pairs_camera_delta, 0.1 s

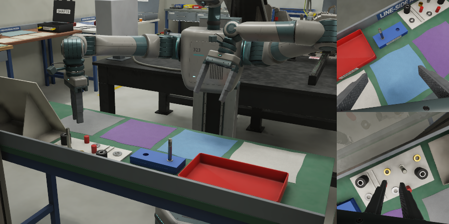R -336 22 1383, -1 94 34, -51 -30 80, 32. L 158 -70 1436, -37 93 3, -63 -27 72, 128. Base. Camera 645, 1 -94 -34

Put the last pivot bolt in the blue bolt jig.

R: position x=-22 y=+2 z=+5 | L: position x=+0 y=+0 z=+0
